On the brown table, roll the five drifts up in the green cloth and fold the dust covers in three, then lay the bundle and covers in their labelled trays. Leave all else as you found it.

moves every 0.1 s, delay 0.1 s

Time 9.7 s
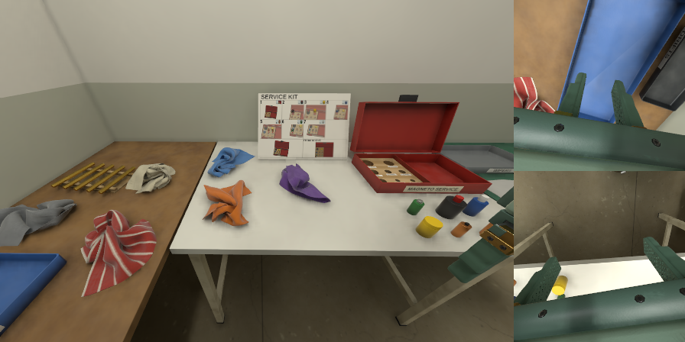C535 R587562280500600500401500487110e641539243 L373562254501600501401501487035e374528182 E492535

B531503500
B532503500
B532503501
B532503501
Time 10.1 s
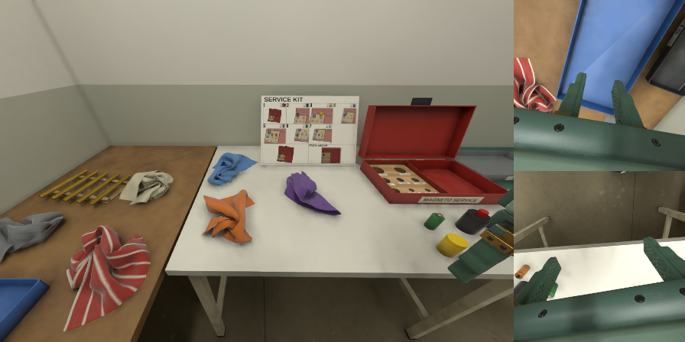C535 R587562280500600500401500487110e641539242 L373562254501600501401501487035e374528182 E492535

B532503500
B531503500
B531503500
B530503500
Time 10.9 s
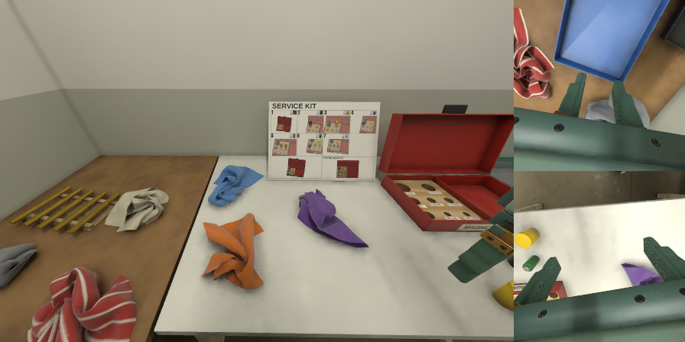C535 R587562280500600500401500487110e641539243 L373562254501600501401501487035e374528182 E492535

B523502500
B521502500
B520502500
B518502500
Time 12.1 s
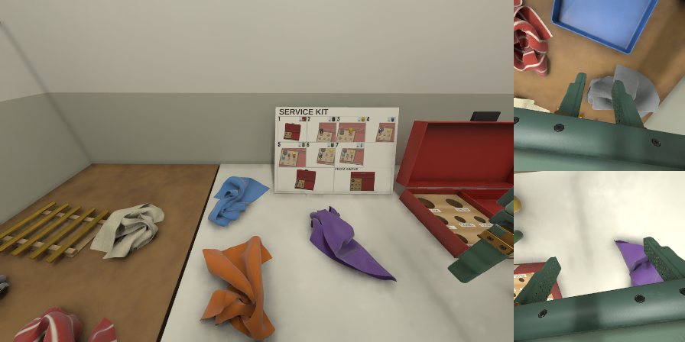C535 R587562280500600500401500487110e641539244 L373562254501600500401501487035e374528184 E492535

E503500
E520502
E548505
E581508
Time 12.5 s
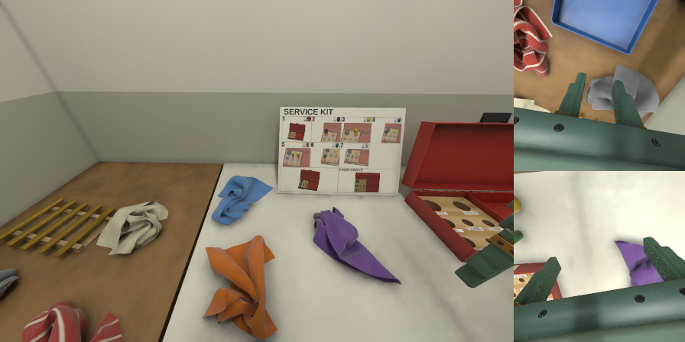C535 R589562277500600500400500492110e641539238 L375562260501600501400501492035e372528190 E495535

E611511
E633513
E645514
E646515
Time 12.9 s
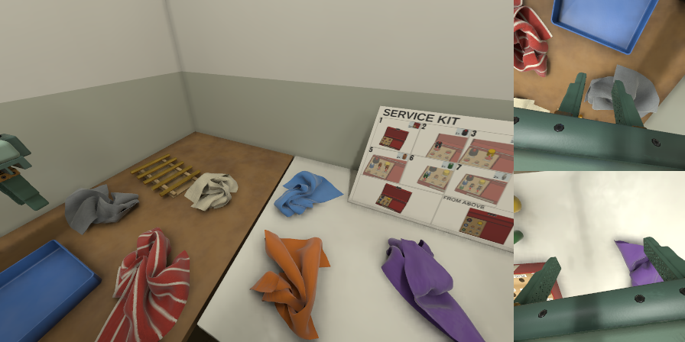C538 R601561232500600500408500539110e629538173 L403561317501600500408501539035e368527256 E522538

E635514
E614511
E583508
E548505
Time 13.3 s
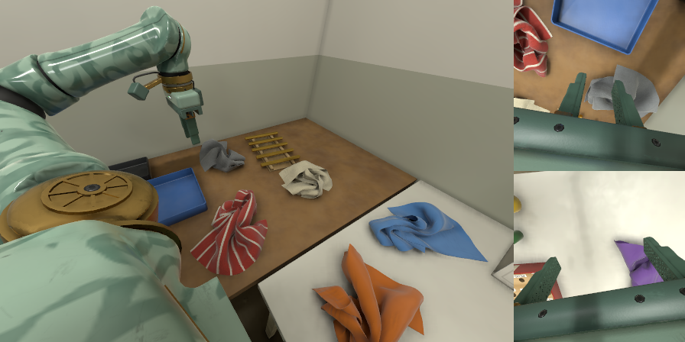C541 R586560179500600500444500583110e578536114 L466560357501600500444501583035e404526326 E555541

hold
hold
hold
hold
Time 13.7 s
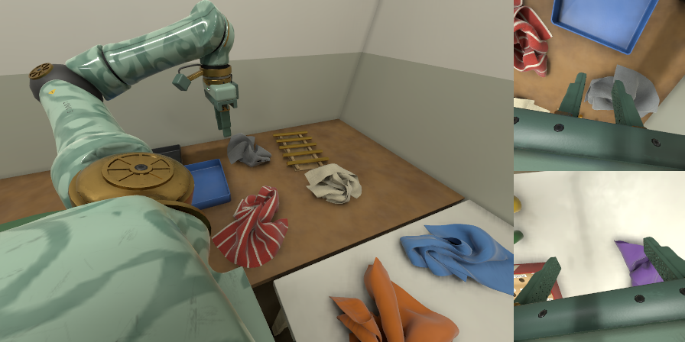C542 R579559169500600500454500589110e564536106 L481560361501600500454501589035e415525337 E562542

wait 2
L504501501
L509503502500501499500
L518506503501503498500
L526509505501504498500
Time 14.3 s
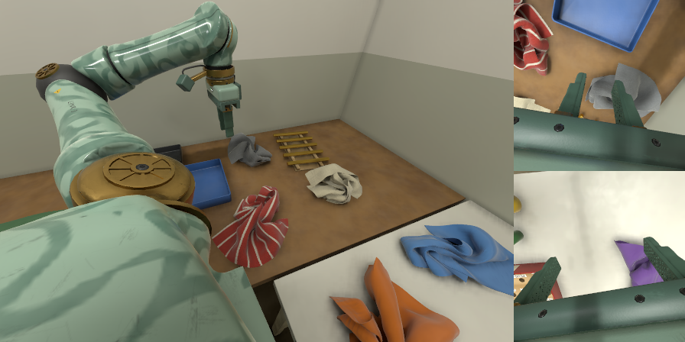C542 R579559169500600500454500589110e564536106 L483560361501600500454501589035e417526338 E562542

L534512507501505497500
L540514508501505496500
L542515508502505496500
L543515508502506496500
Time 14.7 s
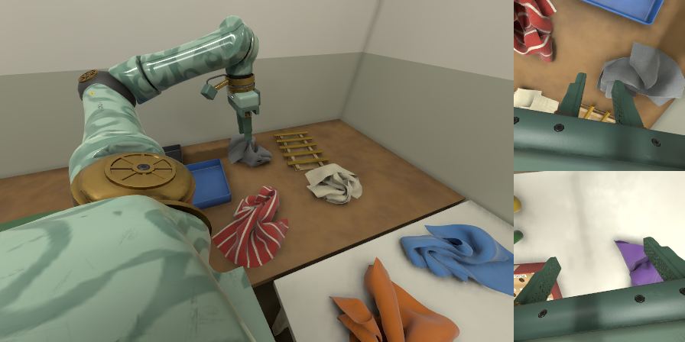C542 R579559169500600500454500589110e564536106 L498566364505600501461501592035e427531347 E562542

L543514508502506496500
L543514508502506496500
L543514508502506496500
L543515508502506495500e532515510
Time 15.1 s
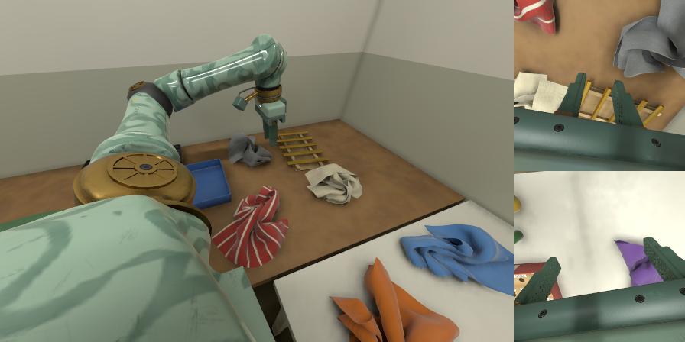C542 R579559169500600500454500589110e564536106 L517572367511599502470501595035e442538355 E562542

L543515508502506495500e532512508
L542513508502506496500
L537512507502505496500
L530510506501504497500
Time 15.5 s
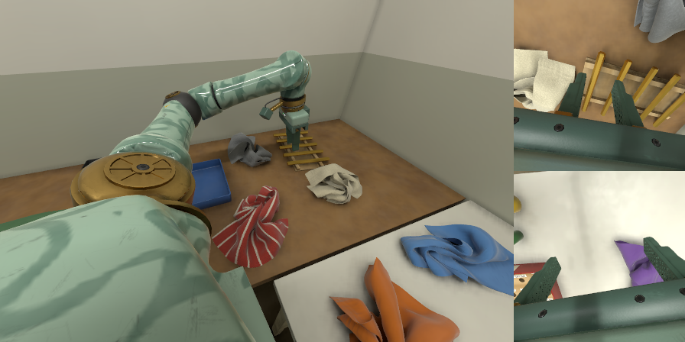C542 R579559169500600500454500589110e564536106 L536579371517599503479501598035e458545359 E562542

L520506504501503497500
L512503502
L505501501
hold
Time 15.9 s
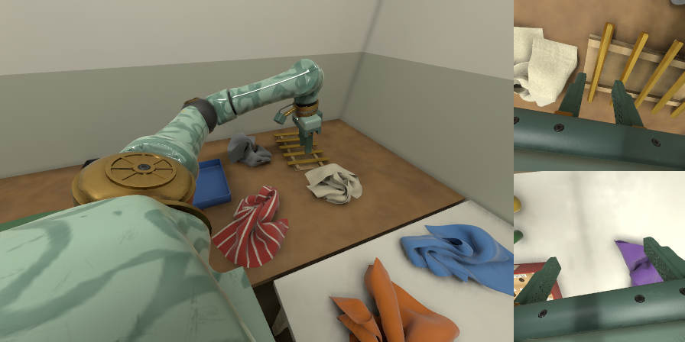C542 R579559169500600500454500589110e564536106 L546582373520598503483500599035e466548360 E562542

hold
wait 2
L501503500500500501500
L503507501500500502500
L506514501500500504500
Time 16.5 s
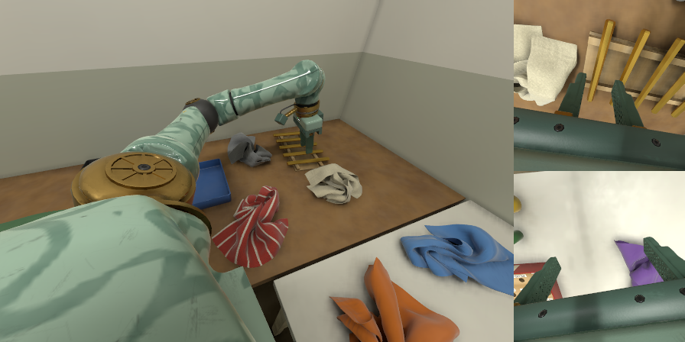C542 R579559169500600500454500589110e564536106 L547583373520598503483500599035e466549360 E562542

L507519501499500505500
L507522502499500504500
L506522502500500503500
L503517501
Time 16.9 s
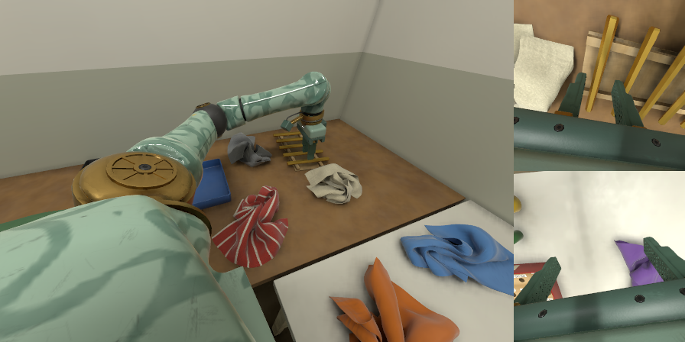C542 R579559169500600500454500589110e564536106 L550591373513599502483500599035e472552359 E562542

L502512500
L501508500
L500504500
hold
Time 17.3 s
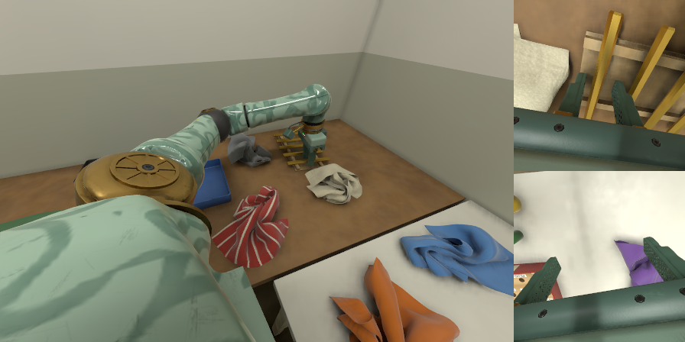C542 R579559169500600500454500589110e564536106 L551597374512599502483500599035e474554359 E562542

hold
hold
L500500500
L500500500500500500493
L500502499
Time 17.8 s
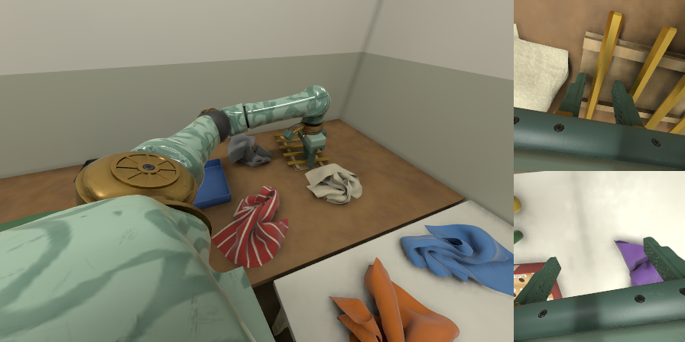C542 R579559169500600500454500589110e564536106 L551598374512599502483500599035e473555359 E562542

L500503498500500500493
L499502499
L499500500499500500493
hold
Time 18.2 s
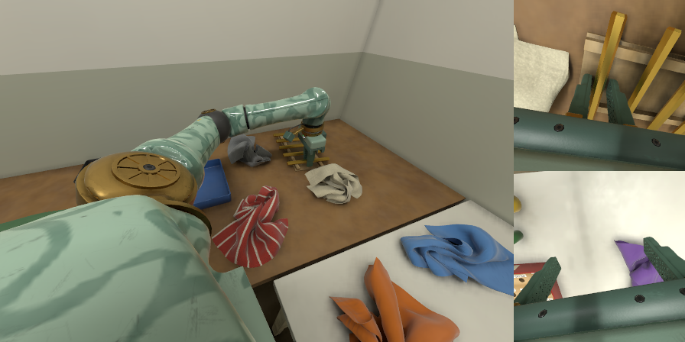C542 R579559169500600500454500589110e564536106 L551599373512599502483500599021e473555359 E562542

L500500500500500500497
hold
L500500499500500500494
hold
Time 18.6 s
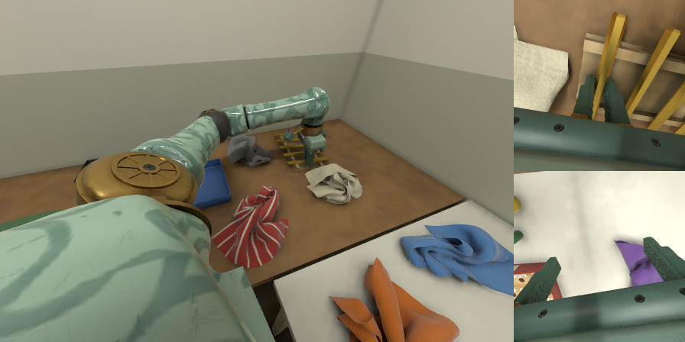C542 R579559169500600500454500589110e564536106 L551599374512599502483500599014e474555359 E562542

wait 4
L500495500
L500488500
L500476500
L498466499
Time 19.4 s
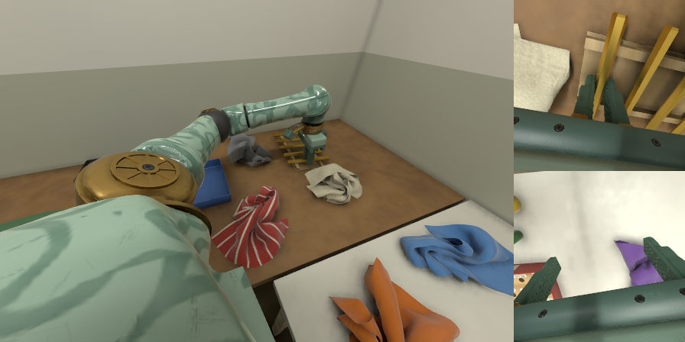C542 R579559169500600500454500589110e564536106 L551597373512599502483501599013e474554359 E562542

L491460496500501500500
L482461492500503500500
L470473487500508500500
L460485483500512501500
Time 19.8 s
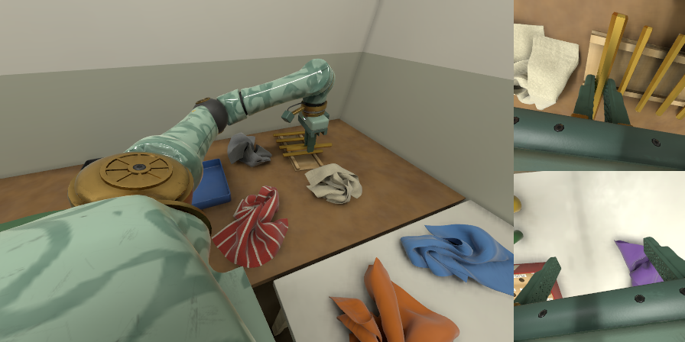C542 R579559169500600500454500589110e564536106 L547581372512599502485500599013e471547360 E562542

L455493481500513501500
L453497481499513501500
L453498481499513501500
L453499480499513500500
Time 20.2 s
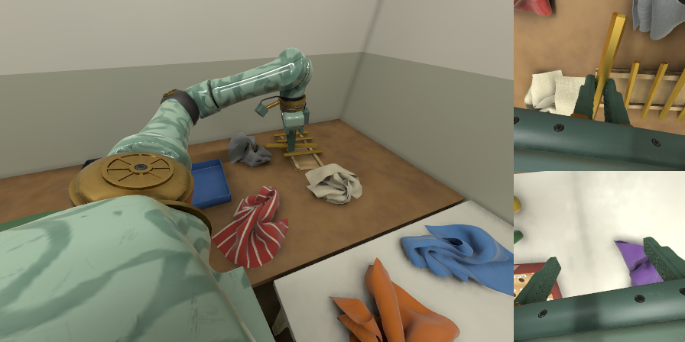C542 R579559169500600500454500589110e564536106 L529577364512599500504499600013e452542358 E562542

L453499480499513500500
L453498481499512501500
L454498481499512501500
L454498480499513500500
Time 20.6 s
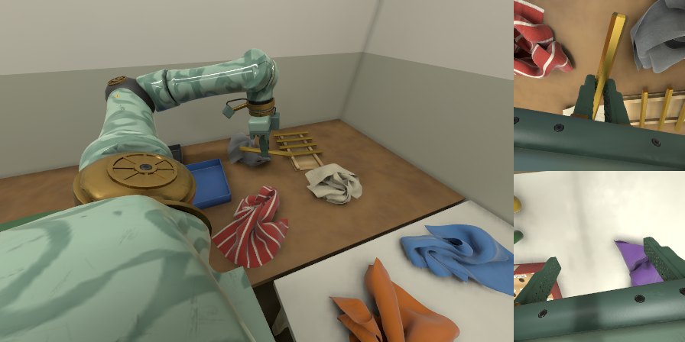C542 R579559169500600500454500589110e564536106 L508576356512599498523499597013e430533349 E562542

L453497480500513500500e458486461
L454498481500512500500e461493459
L459499483499511501500e467497462
L465499485499509501500
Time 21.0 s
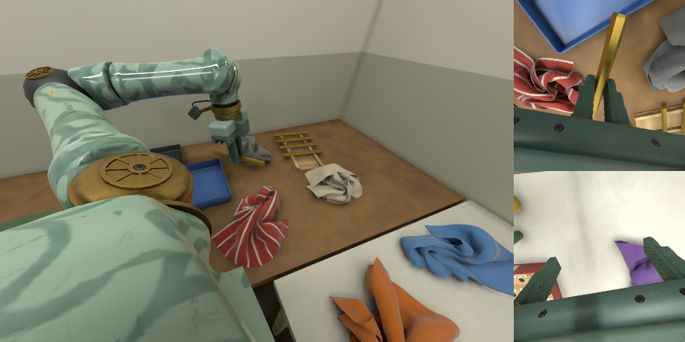C542 R579559169500600500454500589110e564536106 L488576348512599496540499591013e411527332 E562542

L475499489500507500500
L485499493500504500500
L493499498499502501500
hold
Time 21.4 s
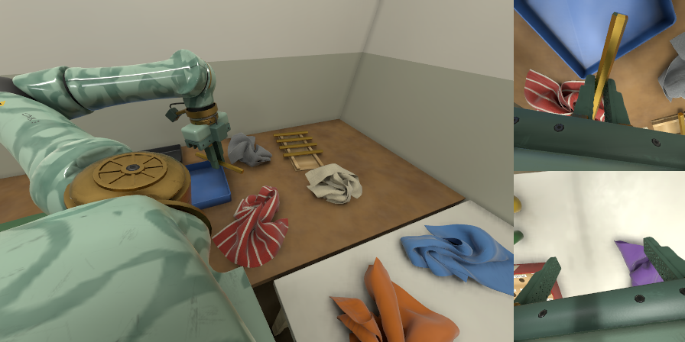C542 R579559169500600500454500589110e564536106 L477576343511599495550499587013e403527321 E562542

L500499500500500500500
hold
hold
B499500505
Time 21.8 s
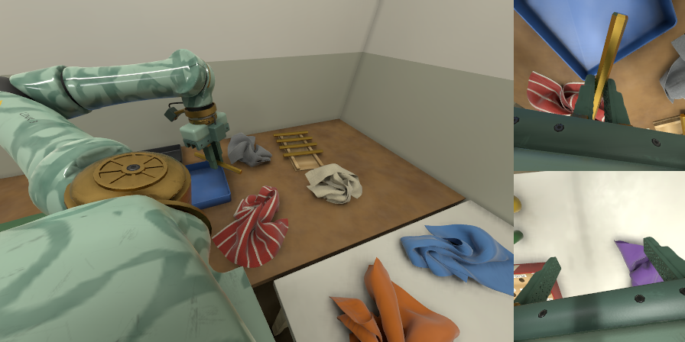C542 R579559169500600500454500589110e564536106 L476576343510599494550500586013e403526320 E562542

B497499515
B494497526
B491496536
L499499499 B489496545
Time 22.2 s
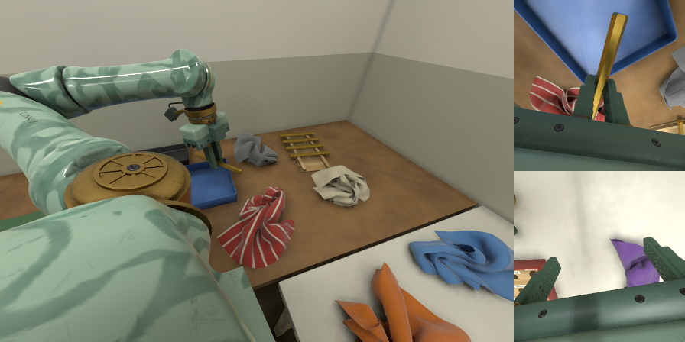C542 R579559169500600500454500589110e564536106 L476576343510599494550500586013e403526320 E562542

B487495553
B485494561
B484493567
B483492572
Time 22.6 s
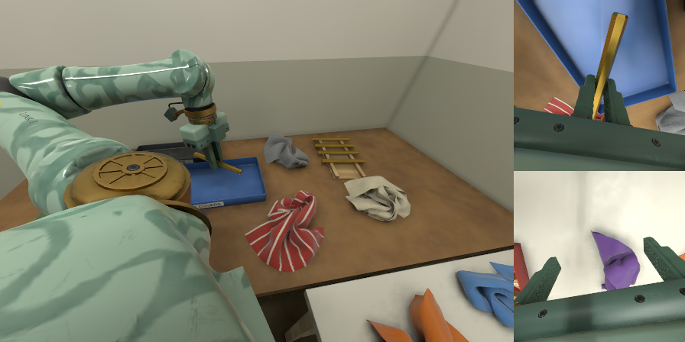C542 R579559169500600500454500589110e564536106 L476576343510599494550500586013e403526320 E562542

B482492576
B481492577
B481492577
B482492576
